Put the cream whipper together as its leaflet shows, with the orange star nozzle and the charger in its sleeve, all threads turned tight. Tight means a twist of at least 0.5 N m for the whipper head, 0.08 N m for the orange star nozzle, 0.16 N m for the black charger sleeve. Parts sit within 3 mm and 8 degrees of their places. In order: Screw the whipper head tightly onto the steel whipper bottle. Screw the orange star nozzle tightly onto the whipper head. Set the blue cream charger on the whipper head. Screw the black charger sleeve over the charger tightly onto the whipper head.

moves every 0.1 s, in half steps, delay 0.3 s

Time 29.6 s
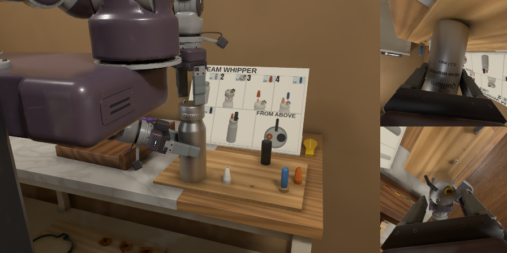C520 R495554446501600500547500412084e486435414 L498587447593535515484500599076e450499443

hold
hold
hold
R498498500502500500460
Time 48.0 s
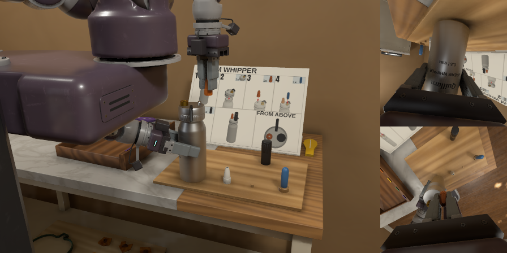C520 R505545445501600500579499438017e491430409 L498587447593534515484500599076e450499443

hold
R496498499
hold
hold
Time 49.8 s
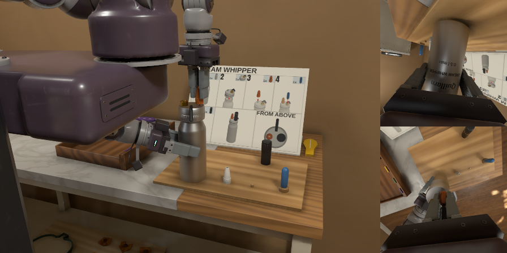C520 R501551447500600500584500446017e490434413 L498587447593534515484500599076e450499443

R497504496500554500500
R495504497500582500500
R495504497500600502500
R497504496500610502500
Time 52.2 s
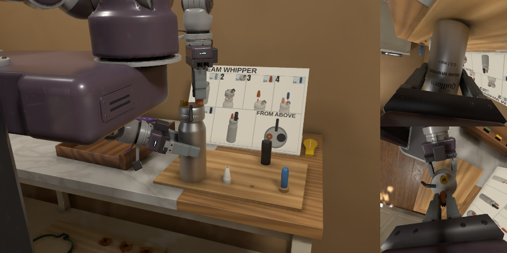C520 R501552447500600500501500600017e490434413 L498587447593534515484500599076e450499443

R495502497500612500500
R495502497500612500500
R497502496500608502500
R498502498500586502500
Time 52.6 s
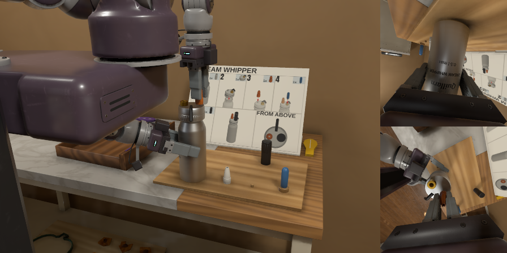C520 R501552447500600500567500574017e490434413 L498587447593534515484500599076e450499443

R496502499500558500500
R495502497500530500500
hold
hold
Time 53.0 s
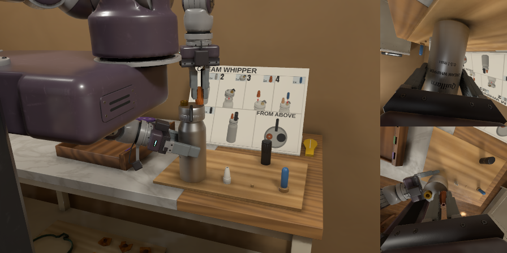C520 R501552447500600500600500504017e490434413 L498587447593534515484500599076e450499443

hold
R495502497500500500514
hold
hold
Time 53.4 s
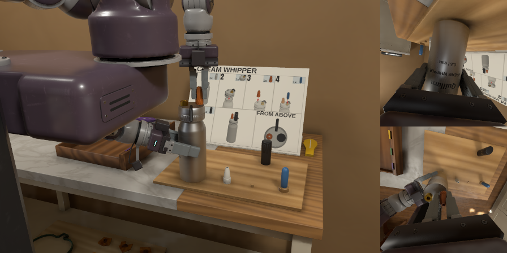C520 R501552447500600500600500496017e490434413 L498587447593534515484500599076e450499443

hold
R498496500500488500500
R498498500500464500500
R498498498500438500500
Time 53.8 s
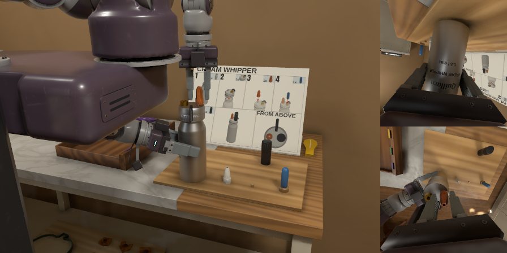C520 R501552446500600500600500496031e490434413 L498587447593534515484500599076e450499443

R498498498500414500500
R498498498500400500500
R498498498500396500500
R498498498500396500500
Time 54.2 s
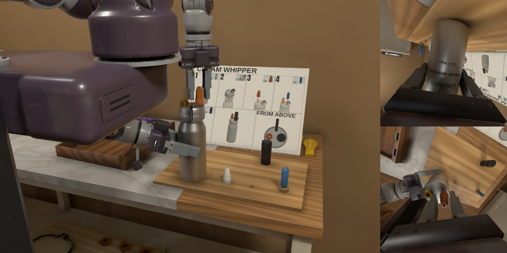C520 R501552446500600500596500529031e490434414 L498587447593534515484500599076e450499443

R498498498500396500500
R498498498500396500500
R498498498500396500500
R498500498500396500500
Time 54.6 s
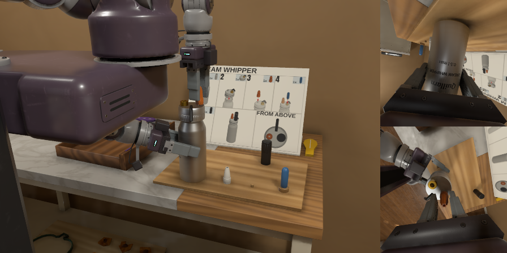C520 R501552447500600500549500587031e490434413 L498587447593534515484500599076e450499443

R498500498500396500500
R498498498500396500500
R498498498502396500500
R498498498502396500500
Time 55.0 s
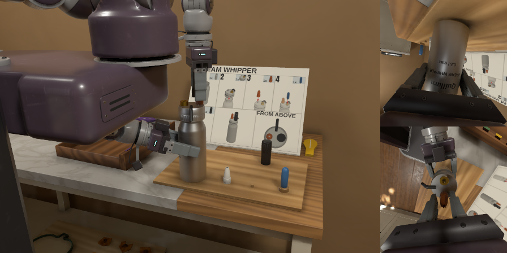C520 R501552446500600500474500597031e490434414 L498587447593534515484500599076e450499443

R498498498500396500500
R498498498500396498500
R500498498500396498500
R498498498500396500500
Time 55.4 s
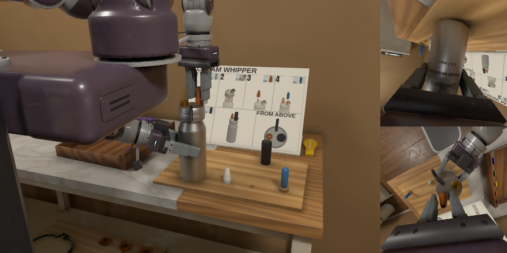C520 R501552446500600500414499551031e490434413 L498587447593534515484500599076e450499443

R498498500500396500500
R498498498500396500500
R498498498500396498500
R498498498500396498500
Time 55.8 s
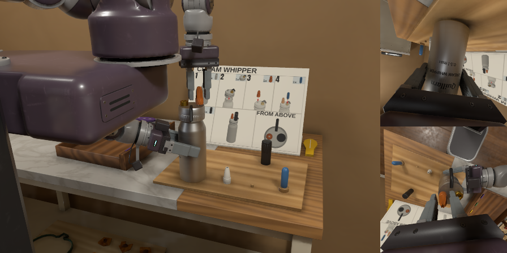C520 R501552447500600500406500467031e490434413 L498587447593534515484500599076e450499443

R498498498500396500500
R498498498500410500500
R498498498502434500500
R498498498502460500500
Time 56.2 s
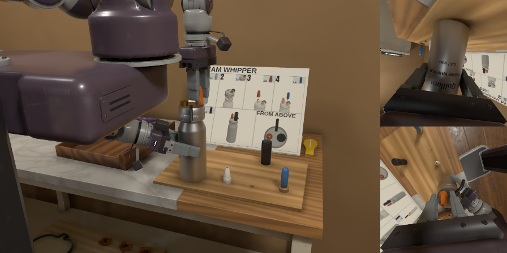C520 R501552446500600500455499411031e490434413 L498587447593534515484500599076e450499443

hold
hold
hold
R498498498500500500469
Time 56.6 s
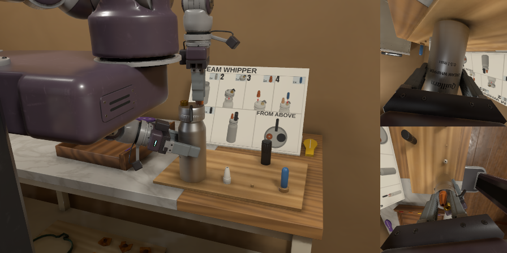C520 R501552446500600500487500401031e490434413 L498587447593534515484500599076e450499443

hold
hold
hold
R498500498498514500500
R498500498498536500500
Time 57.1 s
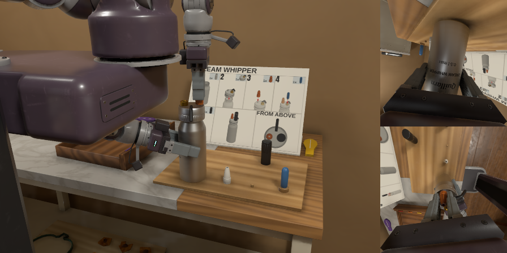C520 R501552447500600500487500401020e490434413 L498587447593534515484500599076e450499443

R497500496500562500500
R497500496500586500500
R497500496498598500500
R498500498498602500500
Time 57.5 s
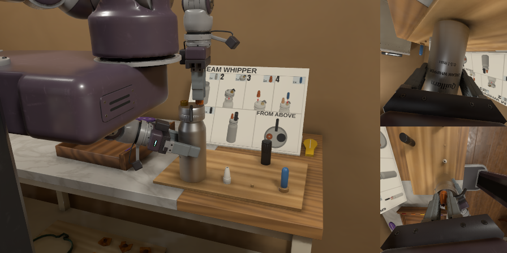C520 R501552447500600500475500403020e490434413 L498587447593534515484500599076e450499443

R497500496500604500500
R497500496500604500500
R497500496500606502500
R497500496498604502500
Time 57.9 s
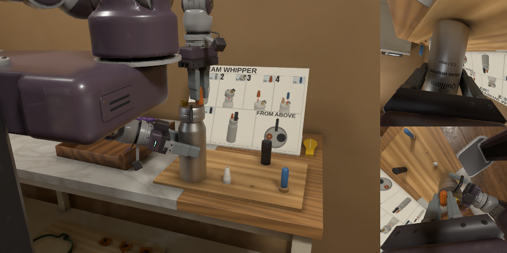C520 R501552447500600500420500441020e490434413 L498587447593534515484500599076e450499443

R497500496498604502500
R495500497500604500500
R495500497500606500500
R495500497500604502500
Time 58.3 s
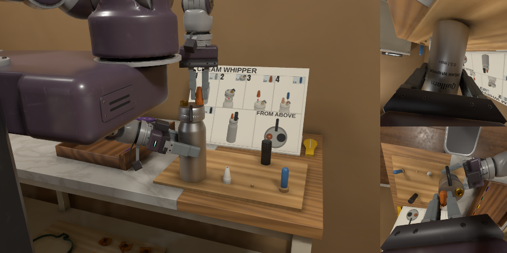C520 R501552447500600500403500523020e490434413 L498587447593534515484500599076e450499443

R498500498500604502500
R498500498500606502500
R496500499500604500500
R495500497500604500500
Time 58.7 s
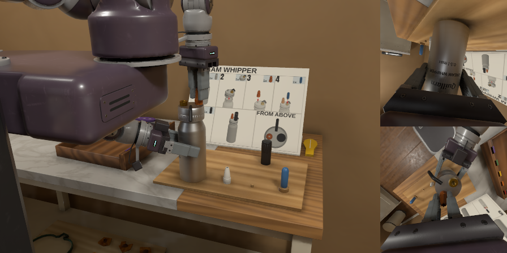C520 R501552447500600500439500579020e490434413 L498587447593533515484500599076e450500443

R495500497500604502500
R498500498500604502500
R496500499500604500500
R496500499500604500500
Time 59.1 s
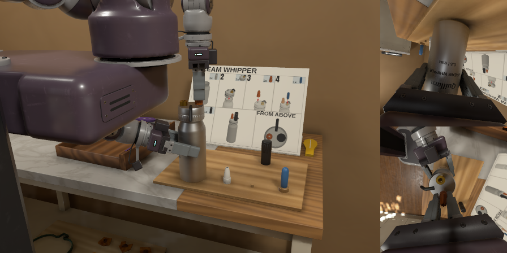C520 R501552447501600500512500599020e490434413 L498587447593533515484500599076e450500443

R496500499500604500500
R498500498500604500500
R498500498500592500500
R496500499500566500500
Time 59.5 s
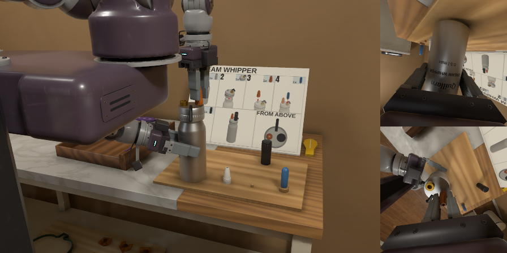C520 R501552446500600500578500563020e490434413 L498587447593534515484500599076e450499443

R496498499500538500500
R496498499500516500500
hold
hold
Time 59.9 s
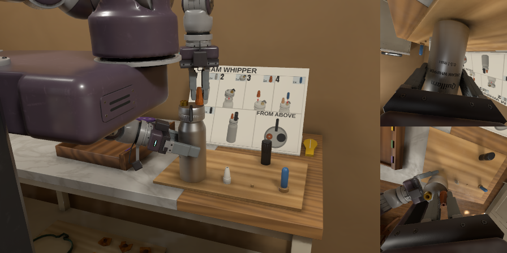C520 R501552446500600500600500503020e490434413 L498587447593534515484500599076e450499443

R498500498500500502511
hold
hold
hold
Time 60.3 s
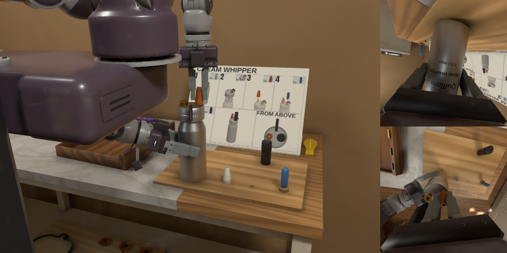C520 R501552446500600500600500496021e490434413 L498587447593534515484500599076e450499443

R498498498500496498500
R498498498500476498500
R498498498500452500500
R498498498500424500500
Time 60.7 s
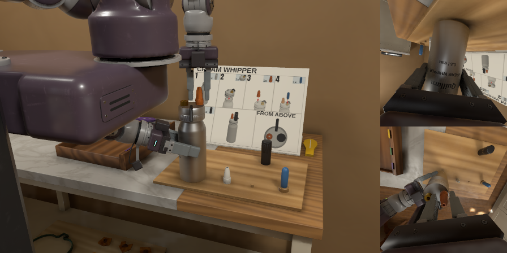C520 R501553446500600500600500496031e490435413 L498587447593534515484500599076e450499443

R498498498500406500500
R498498498500398500500
R498498498500396500500
R498498498500396500500
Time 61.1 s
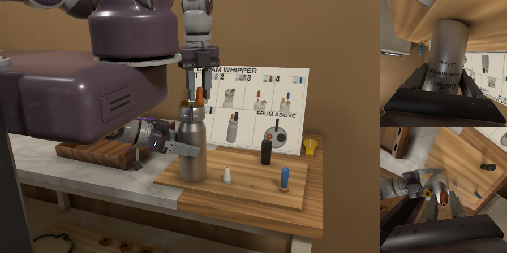C520 R501553446500600500593500538031e490435414 L498587447593534515484500599076e450499443

R498498498500396500500
R498498500500396500500
R498498500500396500500
R498498498500396500500
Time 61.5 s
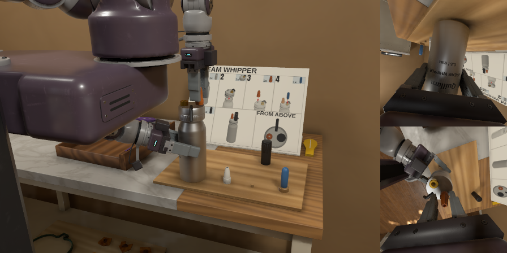C520 R501553446500600500540500592031e490434414 L498587447593534515484500599076e450499443

R498498498500396500500
R498498498500396500500
R498498498500396500500
R500498498500396500500
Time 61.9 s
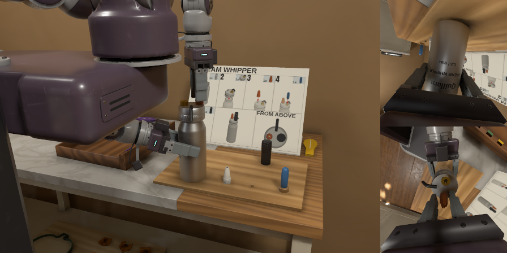C520 R501552446500600500465500594031e490434414 L498587447593534515484500599076e450499443

R500498498500396500500
R498498498500396500500
R496498499500396500500
R498498498500396498500
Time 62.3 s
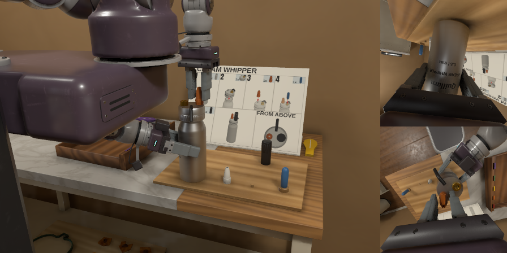C520 R501552446500600500406500534031e490434413 L498587447593534515484500599076e450499443

R498498498500394498500
R498498498500394500500
R498498498500396500500
R498498498500398500500
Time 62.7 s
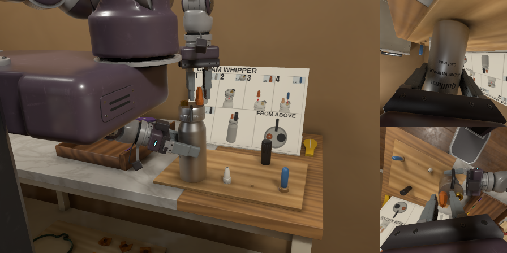C520 R501552446500600500405500467031e490434413 L498587447593534515484500599076e450499443

R498498498500400500500
R498498498502422500500
R498498498502448500500
R498498498500472500500
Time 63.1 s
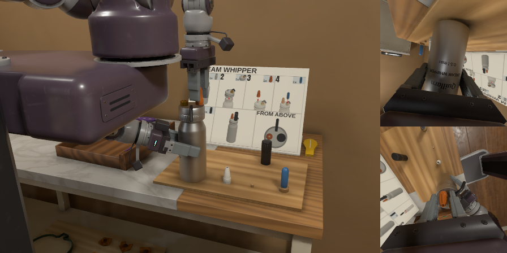C520 R501552446500600499455499411031e490434413 L498587447593534515484500599076e450499443

hold
hold
R498498498500502498469
hold
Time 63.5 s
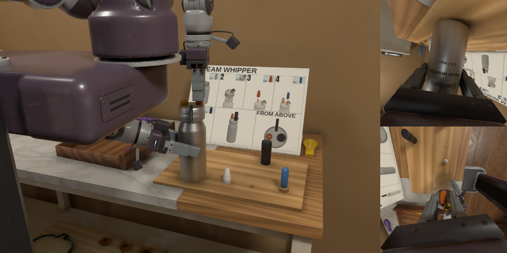C520 R501552446499600500488500401031e490434413 L498587447593534515484500599076e450499443

R497498496500500500500
hold
R498498498500504500500
R498500498500524500500
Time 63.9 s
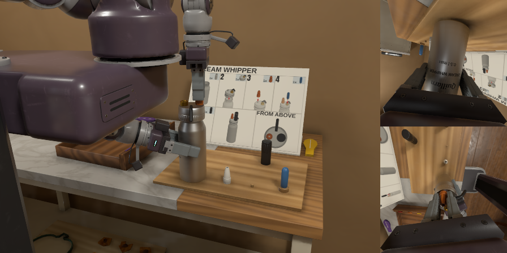C520 R501552447500600500487500401020e490434413 L498587447593534515484500599076e450499443

R498500498500548500500
R498500498500576500500
R497500496500594500500
R497500496500602500500
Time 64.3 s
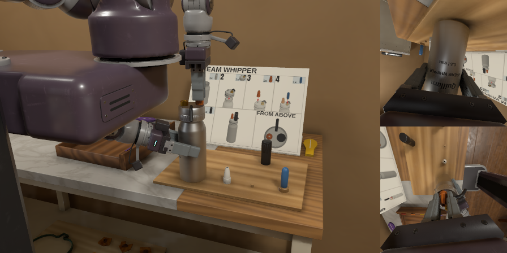C520 R501552447500600500470500405020e490434413 L498587447593534515484500599076e450499443

R497500496500604500500
R498500498500604500500
R498500498500604500500
R497500496500604500500
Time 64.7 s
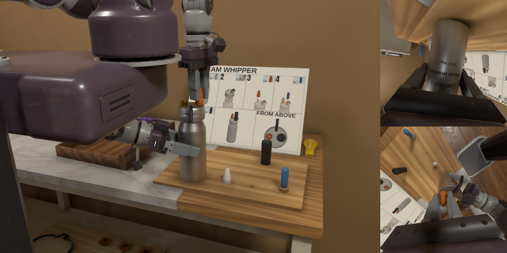C520 R501552447500600500419500441020e490434413 L498587447593534515484500599076e450499443

R497500496500604500500
R497500496500604502500
R497500496500604502500
R495500497498604500500
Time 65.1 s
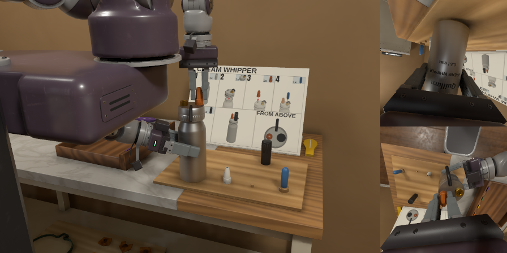C520 R501552447500600500401500514020e490434413 L498587447593534515484500599076e450499443

R495500497498604500500
R495500497500604502500
R497500496500604502500
R498500498500604500500
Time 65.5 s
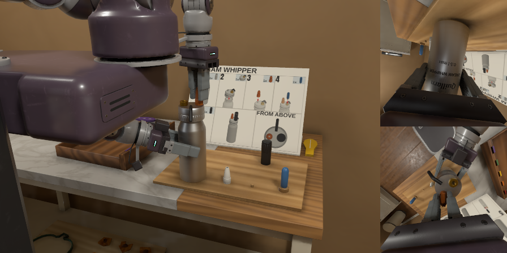C520 R501552447500600500447500585020e490435413 L498587447593533515484500599076e450500443

R496500499500604500500
R496500499500604500500
R495500497500606502500
R496500499500606502500
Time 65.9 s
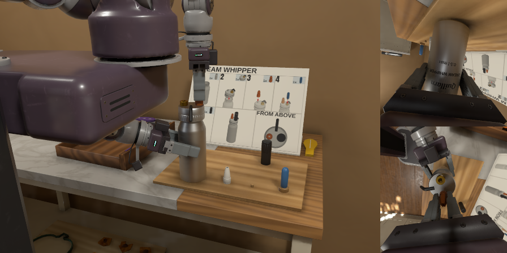C520 R501552447500600500511500599020e490435413 L498587447593534515484500599076e450499443

R496500499500604500500
R496500499500602500500
R496500499500600502500
R498500498500578502500
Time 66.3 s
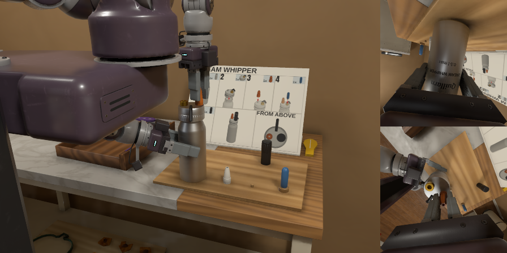C520 R501553447500600500584500555020e490435413 L498587447593534515484500599076e450499443

R498500498500552500500
R496498499500528500500
hold
hold
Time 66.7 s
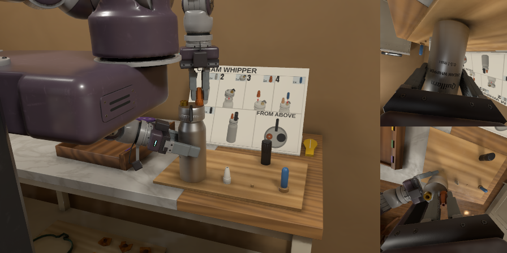C520 R501553446500600500600500500020e490435413 L498587447593534515484500599076e450499443

hold
R498500498500498500511
hold
hold
hold
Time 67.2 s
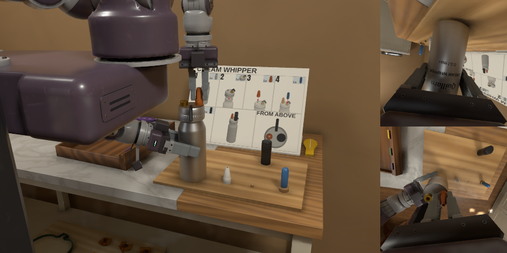C520 R501553446500600500600500496020e490435413 L498587447593534515484500599076e450499443

R498496498500488500500
R498498498500466500500
R498498498500438500500
R498498498500414500500
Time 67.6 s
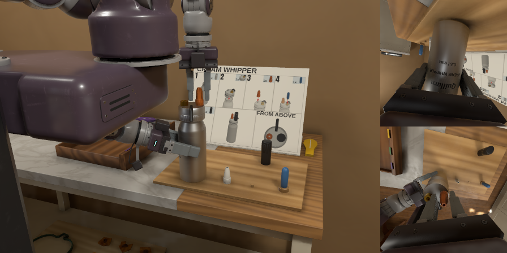C520 R501553446500600500600500497031e490435414 L498587447593534515484500599076e450499443

R498498498500400500500
R498498498500396500500
R498498498500396500500
R498498500500396500500
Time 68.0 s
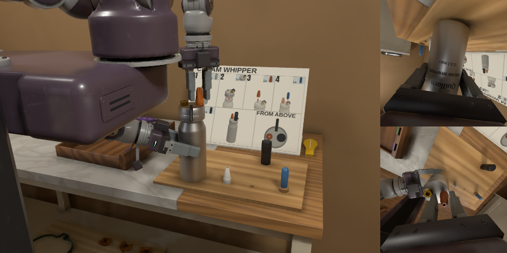C520 R501553446500600500593500538031e490435413 L498587447593534515484500599076e450499443

R498498498500396500500
R498498498500396500500
R498498498500396500500
R498498498500396500500
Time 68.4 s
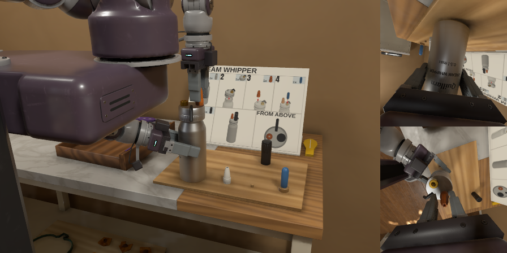C520 R501553446500600500531500595031e490435413 L498587447593534515484500599076e450499443

R498498498500396500500
R498498498500396500500
R498498498500396500500
R498498498500396500500
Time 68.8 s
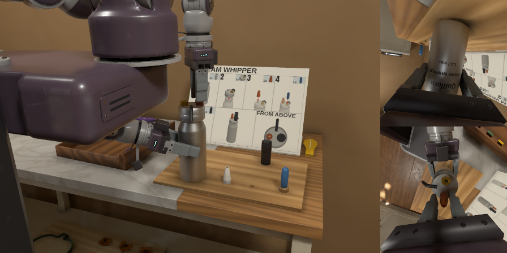C520 R501553446500600500465500594031e490435413 L498587447593534515484500599076e450499443

R498498498500396500500
R498498498500396498500
R498500498502394498500
R498498498500396500500
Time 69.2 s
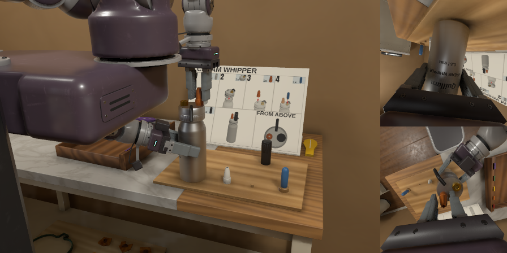C520 R501553446499600500406500534031e490435413 L498587447593534515484500599076e450499443

R498498498500396500500
R498498500500396500500
R498498498500396500500
R498498498500396500500
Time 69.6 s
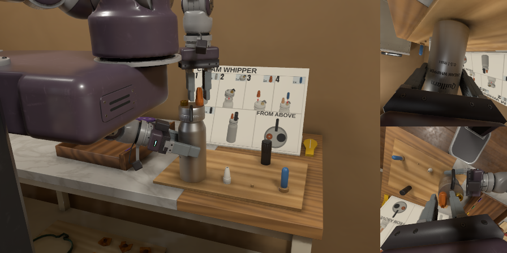C520 R501553446500600500409500458031e490435413 L498587447593534515484500599076e450499443

R498498498502410500500
R498498498502434498500
R498498498500462498500
R498498498500484500500
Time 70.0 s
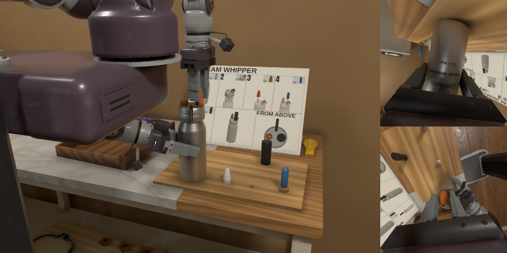C520 R501553446499600499456499410031e490435413 L498587447593534515484500599076e450499443

hold
hold
R498498498500500500469
hold
